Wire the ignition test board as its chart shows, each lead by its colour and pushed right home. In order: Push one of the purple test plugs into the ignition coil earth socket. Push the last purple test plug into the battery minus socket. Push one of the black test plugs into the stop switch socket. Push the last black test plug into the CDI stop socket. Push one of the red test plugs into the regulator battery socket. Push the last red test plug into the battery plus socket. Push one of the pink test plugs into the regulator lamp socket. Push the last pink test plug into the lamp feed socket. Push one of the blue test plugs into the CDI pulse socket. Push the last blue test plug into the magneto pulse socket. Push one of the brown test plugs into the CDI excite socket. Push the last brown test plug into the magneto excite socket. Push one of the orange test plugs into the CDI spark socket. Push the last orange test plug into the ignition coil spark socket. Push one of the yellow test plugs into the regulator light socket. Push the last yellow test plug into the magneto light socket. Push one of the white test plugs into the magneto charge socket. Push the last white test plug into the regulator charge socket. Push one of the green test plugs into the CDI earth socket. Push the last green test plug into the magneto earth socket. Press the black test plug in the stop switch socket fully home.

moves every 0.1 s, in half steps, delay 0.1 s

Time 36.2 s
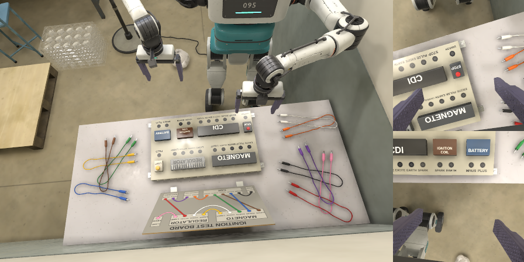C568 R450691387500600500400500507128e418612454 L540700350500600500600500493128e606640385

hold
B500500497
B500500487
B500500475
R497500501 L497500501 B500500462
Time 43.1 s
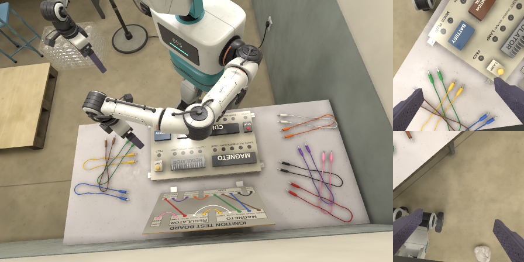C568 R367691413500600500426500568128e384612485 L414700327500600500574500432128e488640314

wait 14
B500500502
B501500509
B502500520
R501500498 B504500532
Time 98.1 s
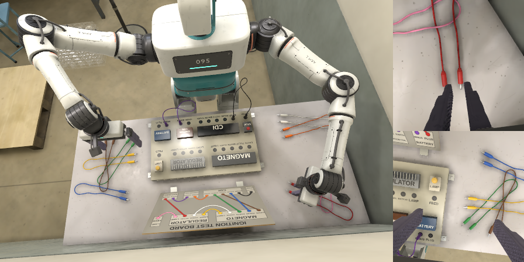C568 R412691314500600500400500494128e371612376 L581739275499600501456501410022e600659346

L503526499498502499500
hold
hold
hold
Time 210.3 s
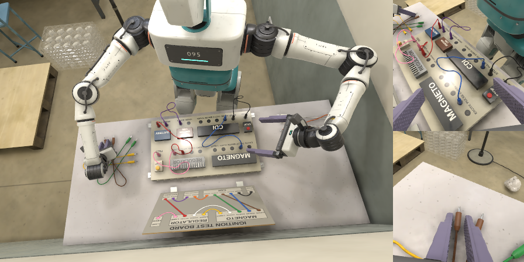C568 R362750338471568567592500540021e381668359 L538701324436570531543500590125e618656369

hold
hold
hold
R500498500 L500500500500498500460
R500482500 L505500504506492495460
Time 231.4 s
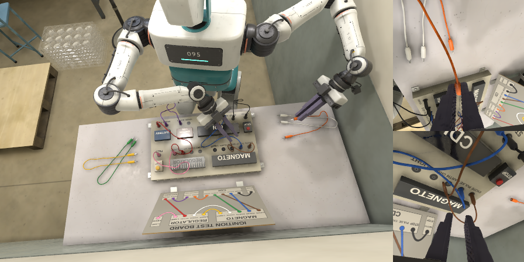C568 R516719328553574459579473555022e407656345 L588712347446576465516468407010e610649444

R383502492546536475500e366518573 L524376476435526467500e473552538
R385502493547536477500e379508585 L529376476436524463500e483554522
R383502492547536477500e394502590 L529376476437522459500e492572504
R382502490548536480500 L527374475439520455500e514600469
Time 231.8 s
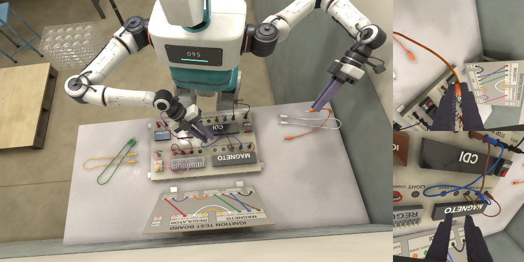C568 R491719327559575470580444519022e377660361 L593685342455566440487429431010e604659452

R383504492550534482500 L529374476442518452500e529602442
R385506493550534482500 L531376476445514449500e529562442
R383510492551534485500 L530374478448510446500e528522452
R382514494550534487500 L529374480449506442500e525504460
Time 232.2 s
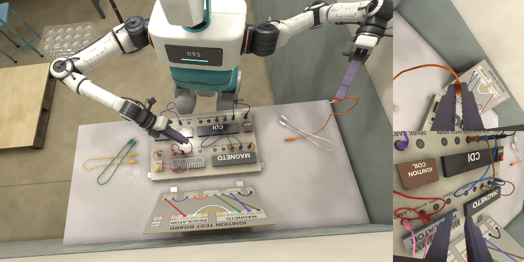C568 R465719325564574481570433475022e361660381 L599657337467550420451418469010e608676443

R384518495552534487500 L529376482454504441500e528496458
R387520494552534489500 L529382482457500442500e526488458
R387522494551532491500 L521392486465498451500e525482462
R385522493550532493500 L507408492474498462500e521472467
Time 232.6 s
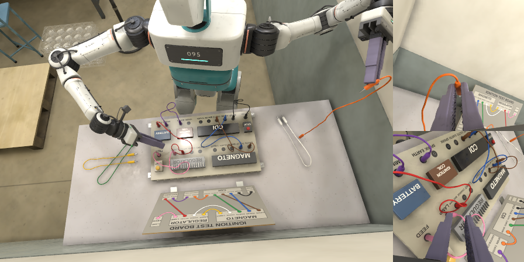C568 R440723324568573492551444435022e355662393 L606630333482531407419442497010e614675434

R384524495552532495500 L493432496483500474500e517478474
R385524493553532498500 L481464500491502481500
R391524493551530499500 L473514504498508485500
R401524494546526500500 L468570507507514485500
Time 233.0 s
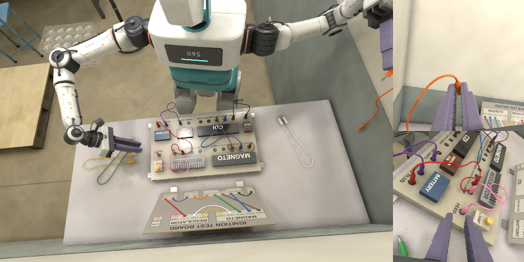C568 R414727322571570503530474408022e355663393 L605615333488521403408462503009e618670428

R426536495535518503500 L466606508511522485500
R457554497520510502500 L459618510514526481500e472562523
R482562498510504503500 L446612512515532480500e476552511
R496554501503502503500 L431598514516538476500e487532502
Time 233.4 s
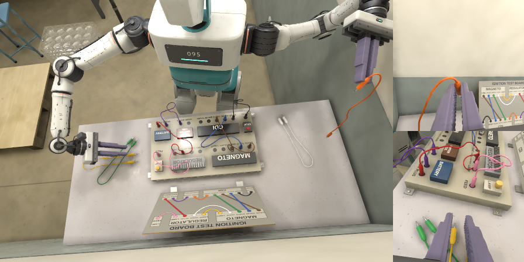C568 R398735321573568510515499401022e359667385 L597635334477529407405473515009e613681433

R500536500 L422584515517542474500e498514493
R500518500 L416574513515546473500
L411568510514550475500
L407568508512552476500
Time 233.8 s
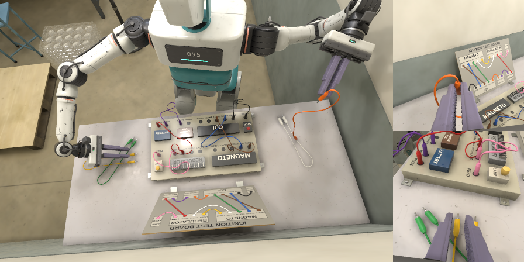C568 R397743321572568511515500401022e360670383 L581654337458544421410488542009e611686432

L407570502509552478500
L408570494508552482500
L401574488507554485500
L390584484504554487500
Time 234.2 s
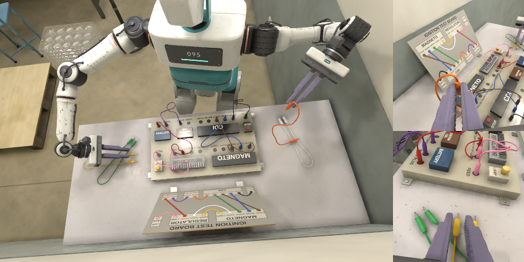C568 R397743321572568511515500401022e360670383 L560669337439558446432497573009e616682426

L376592482502554488500
L364598480501556492500
L359600489501554496500
L358596503501548498500
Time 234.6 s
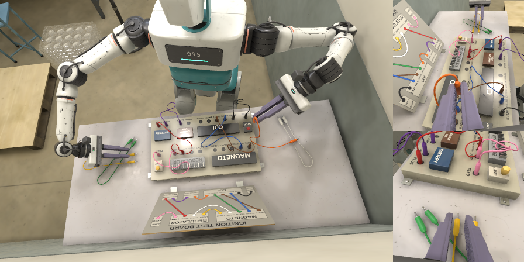C568 R397743321572569511515500401022e360670383 L533689334428565477469499595009e623669408

L361590523497546501500
R500500500 L361586555497548503500e456446335
L365580581498548506500
L388562588499544508500
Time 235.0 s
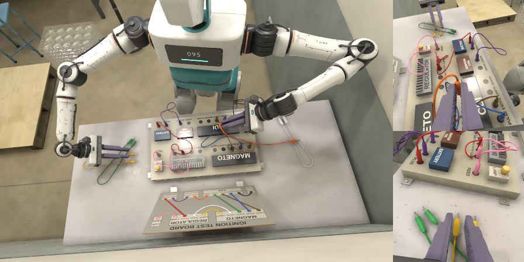C568 R397743321572569511515500401022e360670383 L503710340425565506506499600009e619655372

L416550580499538508500
L452548560500524506500
L479550541501512504500
L493548521499504502500
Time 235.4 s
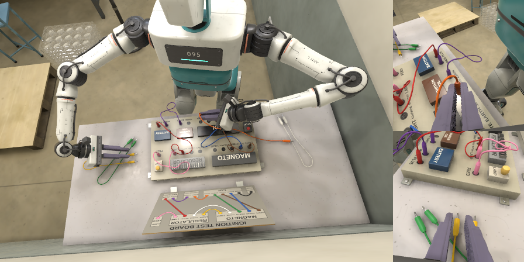C568 R397743321572568511515500401022e360670383 L484722357426562527534500594009e604655348

L498542506e488510486
L501526498
hold
hold
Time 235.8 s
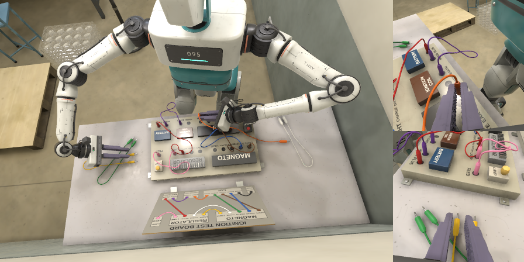C568 R397743321572568511515500401022e360670383 L483731360426561528536500593009e602659345

hold
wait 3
L498498499
hold
hold
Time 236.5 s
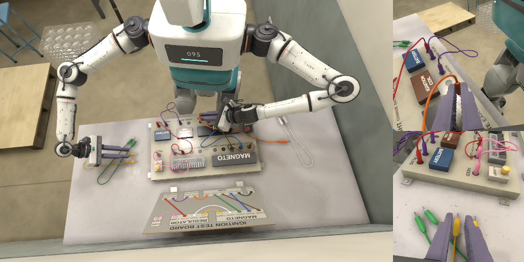C568 R397743321572568511515500401022e360670383 L484731360426561528535500593009e602659345

hold
L500512500
L503524499
L503526499
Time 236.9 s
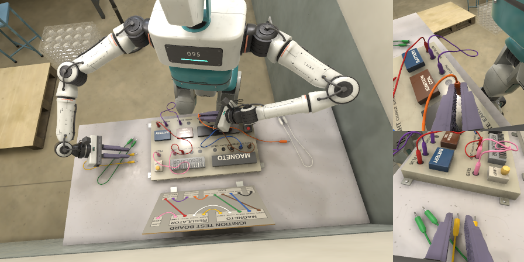C568 R397743321572568511515500401022e360670383 L483733360426561528536500593009e601659345

L501522498
L500518500
L500514500
L500512500
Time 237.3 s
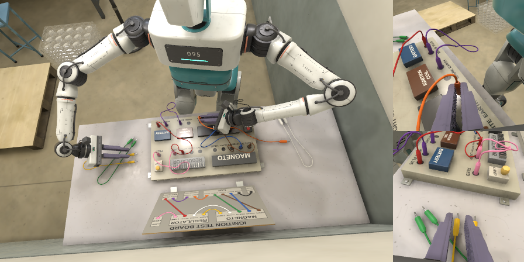C568 R397743321572568511515500401022e360670383 L484737360426561528536500593009e601662344

L500512500
hold
hold
hold
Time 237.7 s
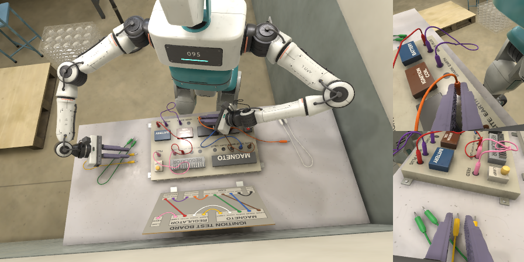C568 R397743321572568511515500401022e360670383 L483739360426561528535500593009e600663344

L503516499499500497500
L504530499499500496500
L505538497498500493500
L507542498499500491500
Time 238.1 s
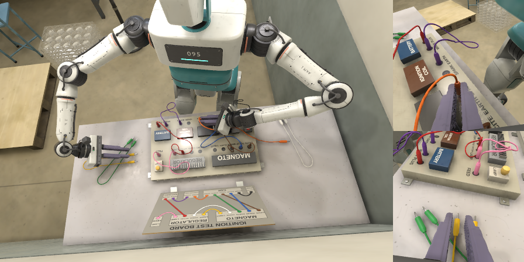C568 R397743321572568511515500401022e360670383 L484741360426562528536500593009e600664343

L507538498
L507540498
L507538498
L505536497
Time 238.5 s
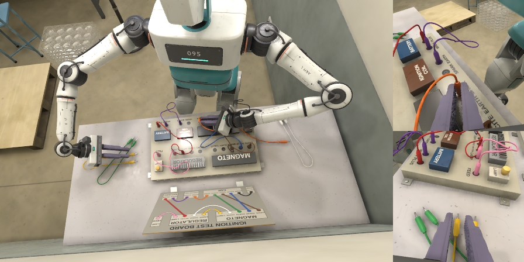C568 R397743322572568511515500401022e360670383 L483742360426561528536501593010e600666344

L504524499499500491500
L502514501499500496500
L502512501
hold
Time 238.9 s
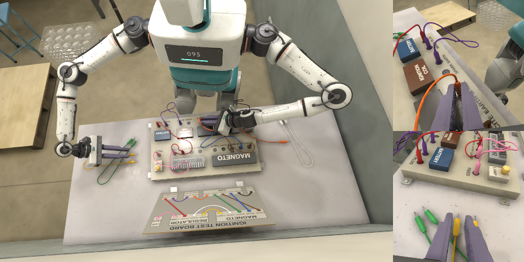C568 R397743321572568511515500401022e360670383 L483742360426561528535501594010e600666344

hold
hold
L502512501501500496511
hold
hold
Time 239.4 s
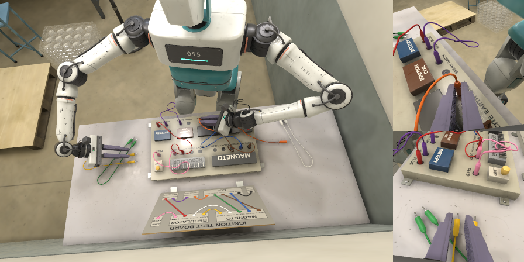C568 R397743321572568511515500401022e360670383 L483742360426561528535500593010e600666344

hold
hold
hold
L506498495
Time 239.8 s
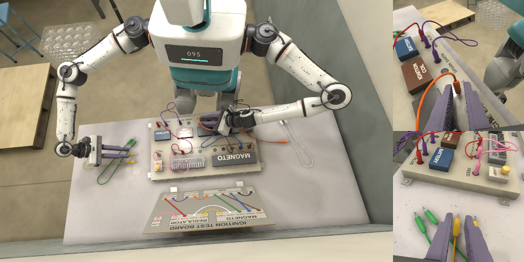C568 R397743321572568511515500401022e360670383 L484742360426562528536500593021e600665343

L515484492
L525456487499498497500
L531426487498500493500e536450532
L542412488497500484500e534434538
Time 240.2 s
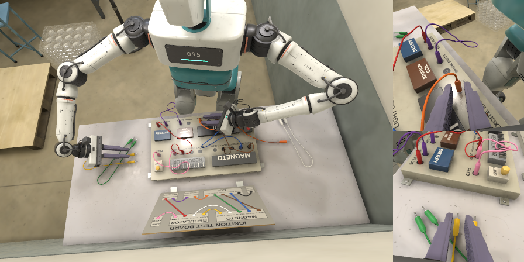C568 R397743321572568511515500401022e360670383 L488736358427563527535500594021e603663347

L555410486496500473500
L577434482494500460500
L604474476490500444500
L621500469489498434500e498446508
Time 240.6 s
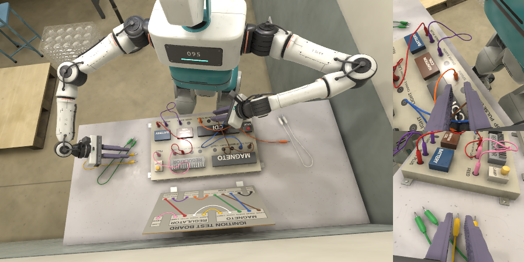C568 R397743321572568511515500401022e360670383 L502720355444580524535496594021e610649355

L628508465486496431500
L632510462484496430500
L634514462482496429500
L634518462482498429500
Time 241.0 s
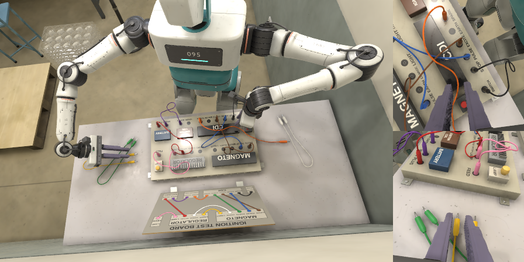C568 R397743321572568511515500401022e360670383 L529721347489599513528490596021e609640356

L633520464481498429500e468494461
L634524462478496430500e470516457
L632528462477496432500e464514455
L622528465476498436500
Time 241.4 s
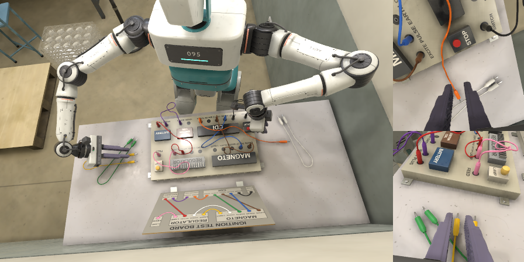C568 R397743321572568511515500401022e360670383 L558726339539592499520492598021e603639350

L611528468477500440500
L583536476483500455500
L548552486489500474500
L521558494495502488500
